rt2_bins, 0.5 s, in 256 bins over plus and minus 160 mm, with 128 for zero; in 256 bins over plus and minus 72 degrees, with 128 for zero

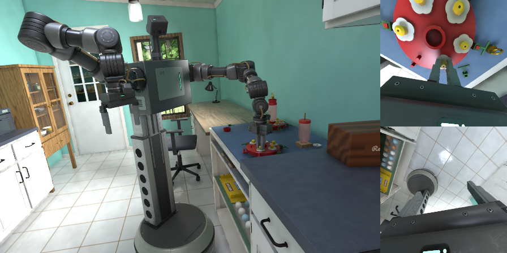R 315 -471 310, 0 0 -100, 0 -100 0, 110. L 587 115 71, 0 0 -100, 94 -33 0, 16. Base. Camera 970 -914 481, -61 75 -25, 79 60 -10

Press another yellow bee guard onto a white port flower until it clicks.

0 128 128 128 128 128 128 0 128 128 127 128 128 128 254 128 128 128
